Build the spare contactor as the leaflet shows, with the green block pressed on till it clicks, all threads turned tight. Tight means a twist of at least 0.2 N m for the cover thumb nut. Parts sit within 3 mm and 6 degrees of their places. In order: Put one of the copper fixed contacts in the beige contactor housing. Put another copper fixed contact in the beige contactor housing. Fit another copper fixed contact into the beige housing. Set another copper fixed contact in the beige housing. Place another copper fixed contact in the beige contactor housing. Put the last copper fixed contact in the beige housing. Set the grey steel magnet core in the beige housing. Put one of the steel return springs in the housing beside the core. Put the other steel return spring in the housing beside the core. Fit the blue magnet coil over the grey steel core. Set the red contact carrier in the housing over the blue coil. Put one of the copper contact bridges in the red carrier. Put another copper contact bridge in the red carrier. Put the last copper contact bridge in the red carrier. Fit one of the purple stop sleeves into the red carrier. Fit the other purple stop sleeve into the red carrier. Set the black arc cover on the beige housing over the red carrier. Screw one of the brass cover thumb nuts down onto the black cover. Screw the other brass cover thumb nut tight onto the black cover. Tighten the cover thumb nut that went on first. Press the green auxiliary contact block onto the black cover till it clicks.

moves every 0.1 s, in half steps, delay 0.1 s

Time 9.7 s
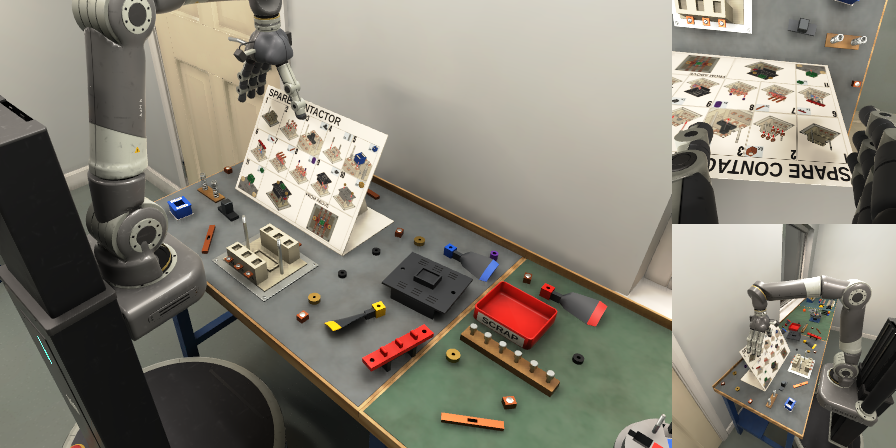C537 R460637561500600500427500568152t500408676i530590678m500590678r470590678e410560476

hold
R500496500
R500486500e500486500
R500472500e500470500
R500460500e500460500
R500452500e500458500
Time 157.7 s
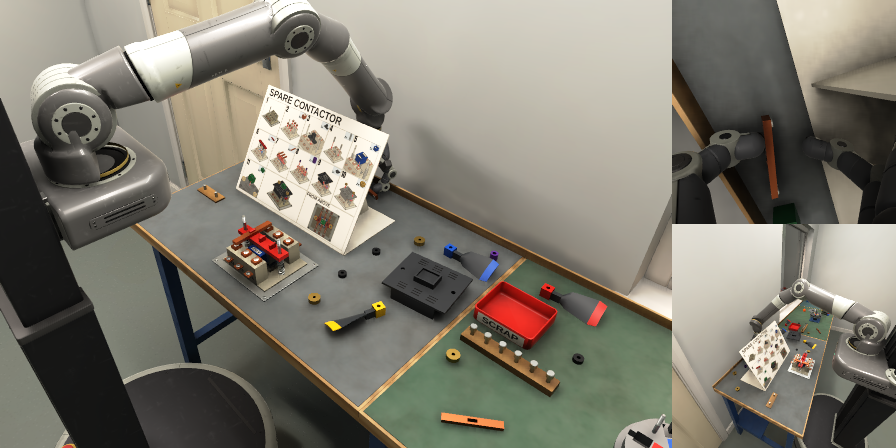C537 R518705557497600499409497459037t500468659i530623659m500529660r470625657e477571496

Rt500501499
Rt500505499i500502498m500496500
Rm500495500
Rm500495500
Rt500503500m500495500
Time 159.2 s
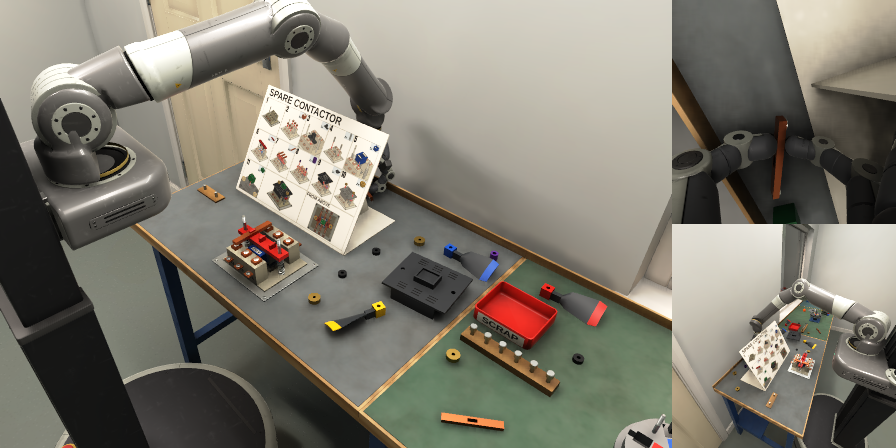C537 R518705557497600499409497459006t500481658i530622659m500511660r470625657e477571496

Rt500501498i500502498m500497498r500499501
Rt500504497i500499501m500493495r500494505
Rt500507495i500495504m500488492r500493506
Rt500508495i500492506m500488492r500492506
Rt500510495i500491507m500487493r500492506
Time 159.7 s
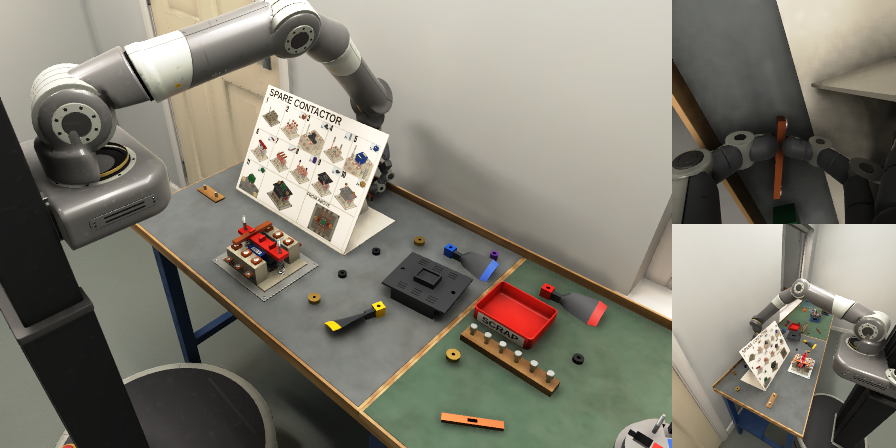C537 R518705557497600499409497459002t500482658i530619662m500508659r470619661e477571496

Ri500492506m500488494r500492506
Ri500492505r500492505
Ri500495504r500492505
Ri500495503r500492505
Ri500493504r500492505
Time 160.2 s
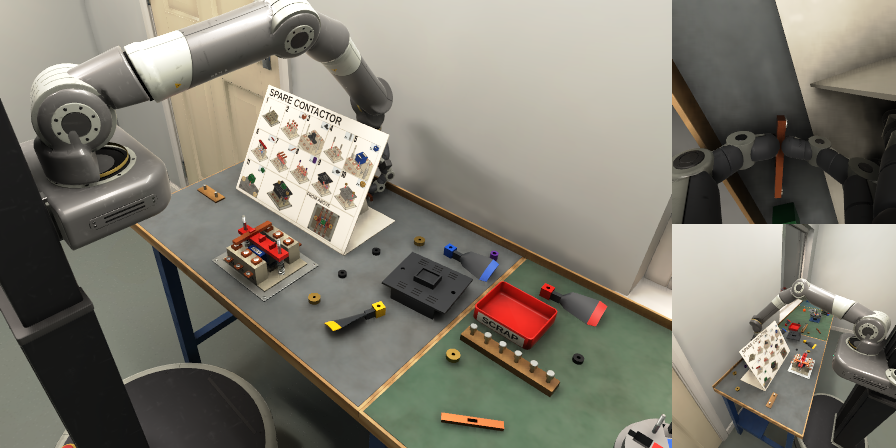C537 R518704557497600498409496459001t500483658i530610669m500508659r470608669e477571496

Ri500495503r500492505
Ri500494503r500492505
Ri500494504r500492505
hold
Ri500494503r500494503
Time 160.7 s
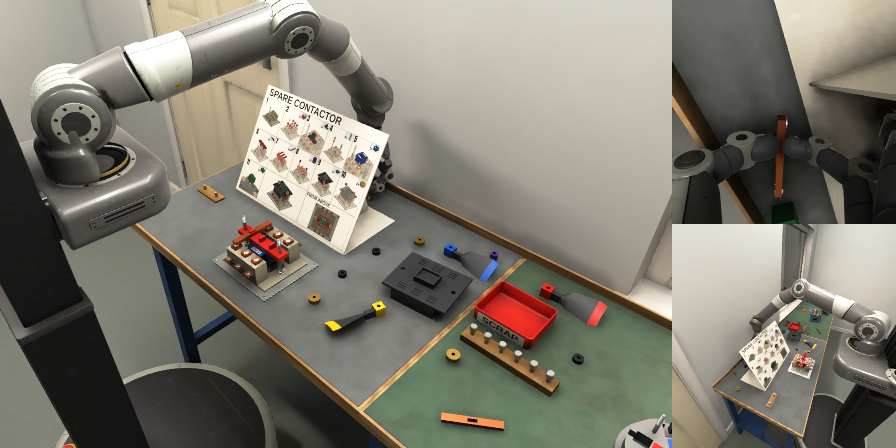C537 R518704557496600498409495458001t500484658i530606671m500508660r470606671e477571496

Ri500497502r500495503
hold
Ri500495502r500494503
Ri500498501r500495503
R500500500500500500500i500497502
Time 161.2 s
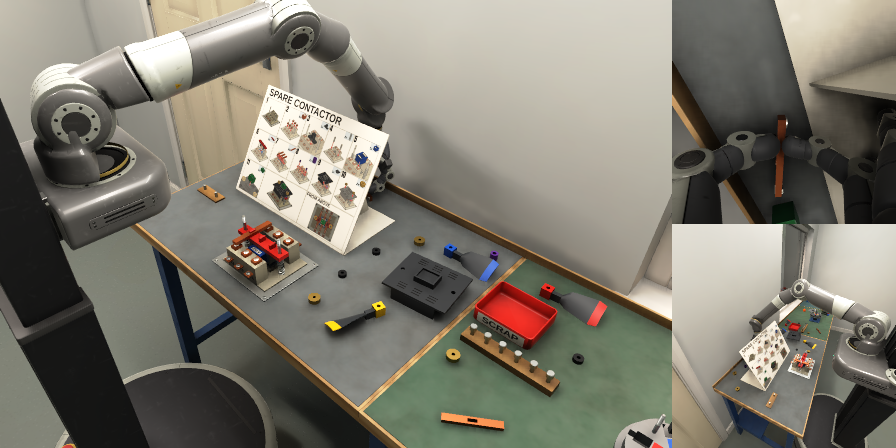C537 R518704557496600498409495459001t500484658i530606671m500508660r470605672e477572496

Ri500494503r500494503
Ri500496502r500496502
hold
Ri500496502r500495502
R500500500500500500500
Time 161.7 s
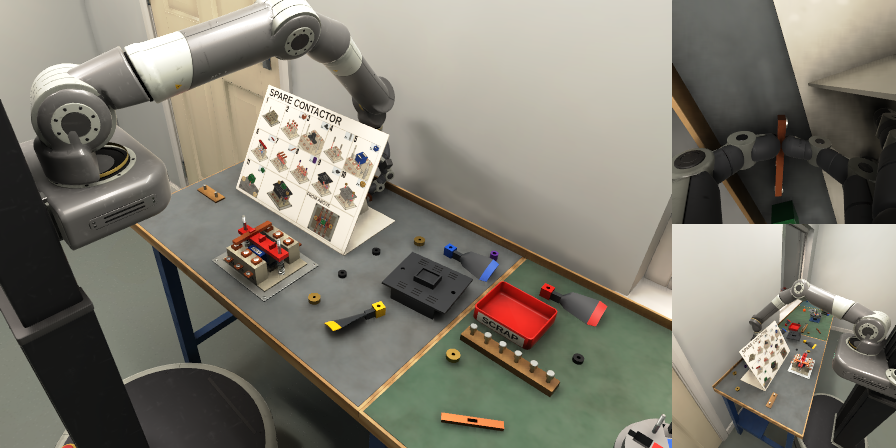C537 R518704557495600498409494459001t500484658i530603673m500508660r470603673e477572496

hold
Ri500496502r500494503
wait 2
Rt500505497i500498501m500493496r500498501
Rt500501500i500501500m500499500r500501500
Rt500499500m500501500
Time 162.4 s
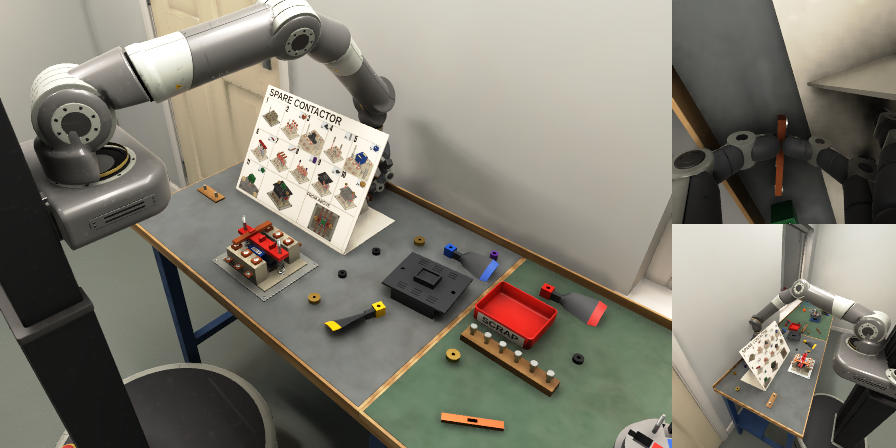C537 R517704557494600497409493459001t500484658i530601674m500508660r470599674e477572496

Rt500497500m500503500
Rt500495500m500504500r500500499
Rt500492500i500502498m500510500r500503498
Rt500495500i500514490m500510500r500512493
Ri500515490r500516490
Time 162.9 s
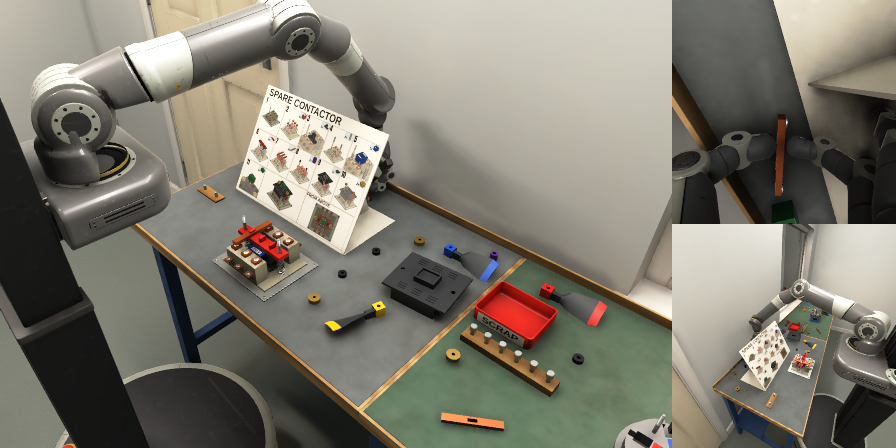C537 R517704557494600497409494459016t500477658i530605671m500517660r470605671e477572496

Ri500518487r500517488
Ri500512491r500513490
hold
R500498500501500498500i500503497r500504496
Rt500501500i500501499r500502498
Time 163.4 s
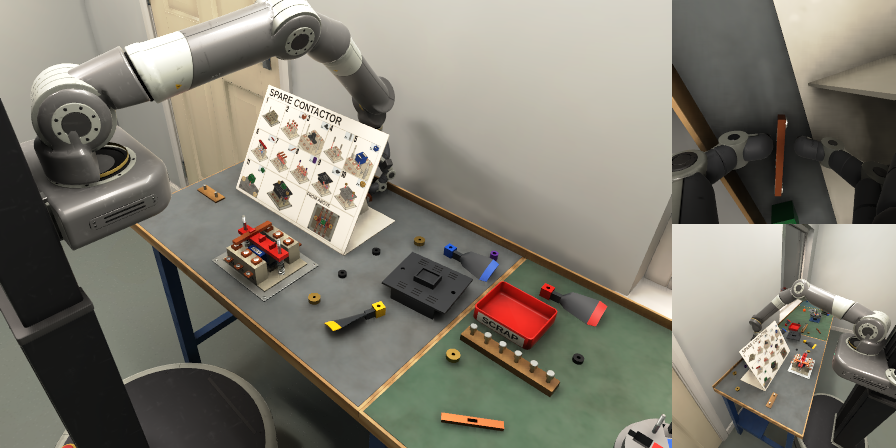C537 R517704557495600498409494459021t500477658i530624658m500520660r470623659e477572496

R497498497
R495498497499500502500
R493498498
R493496498499500502500
R493494496499500504500
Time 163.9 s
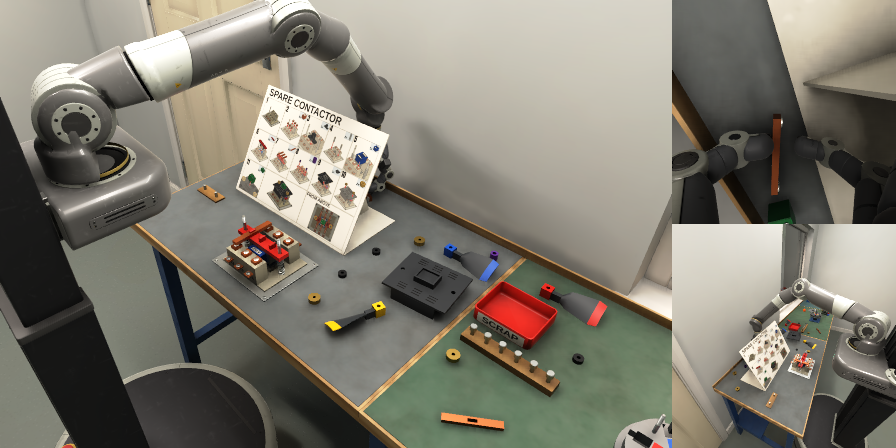C537 R516703556494600498409494459020t500477658i530625657m500520660r470624657e477571496

R493496496
R490498494499500502500
R488496495
R491496496
R495496497
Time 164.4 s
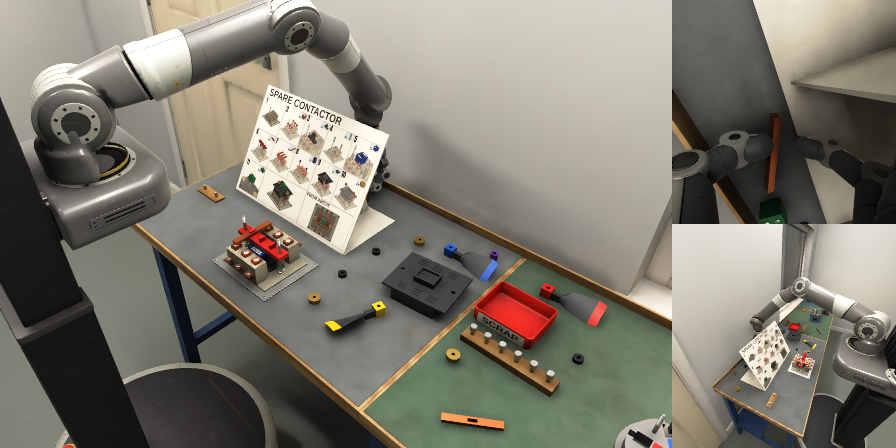C537 R514702555492600497409491459020t500477658i530625657m500520660r470624657e477569495

R498492499
R501482502501500498500
R507474504502500493500
R511476503502500493500
hold
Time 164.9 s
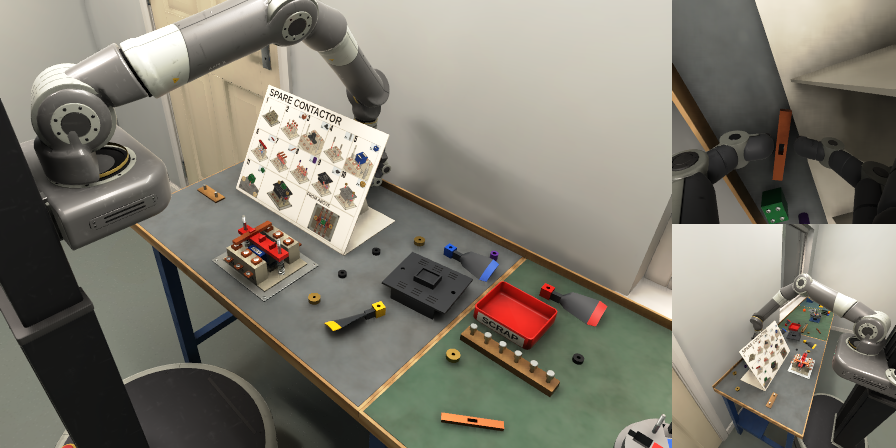C537 R514698555495600498409495459020t500477658i530625657m500520660r470624657e476565494

R502498501
hold
hold
R496486514500502500500t500492500m500508500
R492474529501504498500
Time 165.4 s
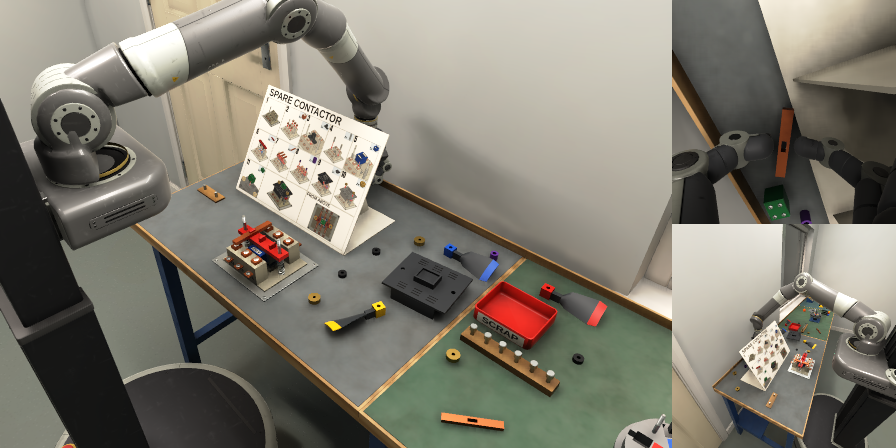C537 R515697556496600498409495459020t500477658i530625657m500521660r470624657e476564494

R480480541501506498500
R470498542501506498500
R480516531499504498500
R492524515500502500500
R499518502
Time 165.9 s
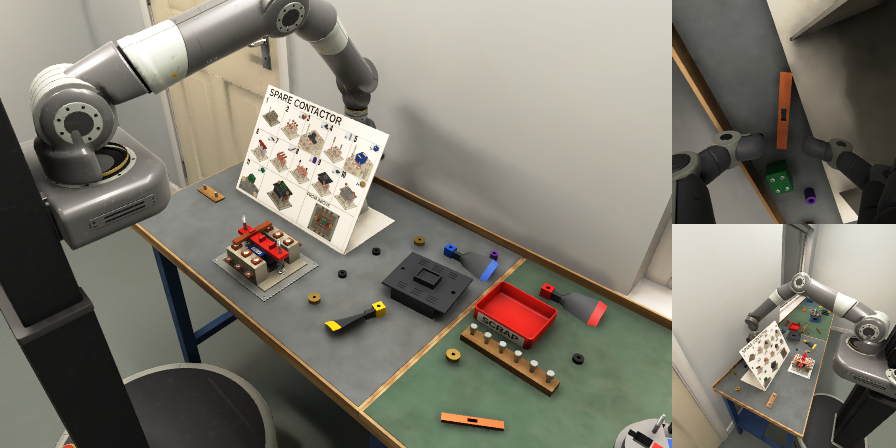C537 R510696565498600499407497463035t500470658i530625657m500528660r470624657e473563500

hold
R500500500
hold
R500502500t500506500m500496500
R500512500t500507500m500495500
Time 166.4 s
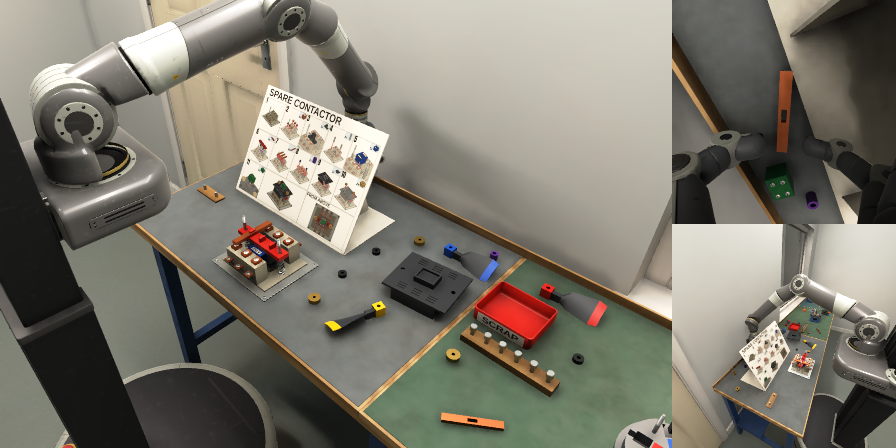C537 R510697565497600499407497463035t500470658i530625657m500528660r470624657e473565501

R500522500m500495500
R500526500m500495500
R499524498t500502500m500495500
R498518499t500502500m500495500
R500512500t500503500m500495500
